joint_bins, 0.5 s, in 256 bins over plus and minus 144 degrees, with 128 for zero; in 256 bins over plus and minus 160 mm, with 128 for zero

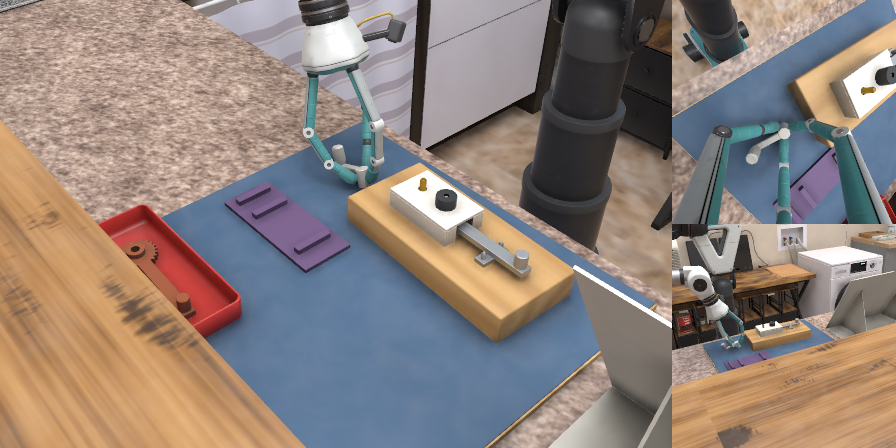R joints 61 56 -89 136 65 -65 52, 389 -70 31, 2 36 -93, 88 43 18, 16, tips 0 -14 199, 13 7 200, -12 7 200. Torso joints 487. Camera 927 555 636, -47 -60 -64, -78 63 -1

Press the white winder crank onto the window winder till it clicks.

128 128 128 128 128 128 128 0 128 142 122 110 118 119 146 117 119 128
